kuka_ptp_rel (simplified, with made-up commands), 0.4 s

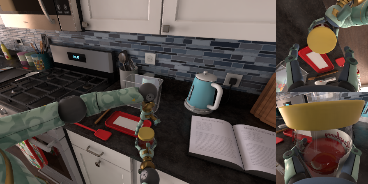R joints 3 18 -12 102 71 -17 38, 462 -111 969, 88 47 -2, 47 -88 0, 61, tips 0 -34 96, 0 38 96. L joints 86 -15 -74 43 -108 97 -156, 451 -120 1048, 0 0 -100, -85 53 0, 83, tips 0 50 96, 0 -49 97. Torso joints 454. Camera 64 -265 1465, 78 37 -51, 43 -90 0

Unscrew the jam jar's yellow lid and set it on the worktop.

R: GRIP(46.0)
L: PTP_REL {A1 -2.42, A2 -0.02, A3 -1.53, A4 -0.43, A5 -0.89, A6 -2.48, A7 -0.26}
